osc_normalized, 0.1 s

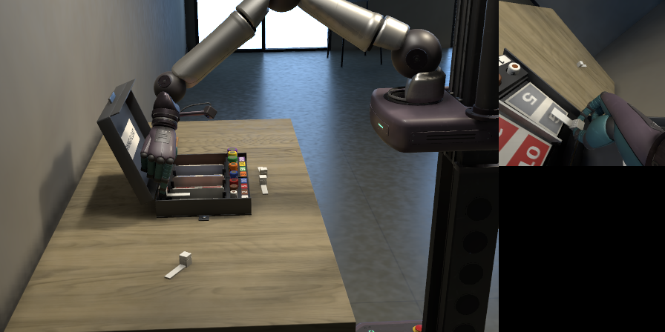R 665 108 61, 16 1 -99, 3 100 1, 4, tips 16 33 124, 17 61 125, 6 45 63, -10 43 56, -22 42 51. Base. Camera 529 1523 671, -4 -93 -37, -100 5 -1

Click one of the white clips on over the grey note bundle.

[0.001, 0.001, -0.006, -0.004, -0.012, 0.000, 1.00, 0.000, 0.000, 0.000, 0.000, 0.000, 0.000, 0.000, 0.000, 0.000, 0.000, 0.000, 0.000, 0.000, 0.000, 0.000, 0.000, 0.000, 0.000]
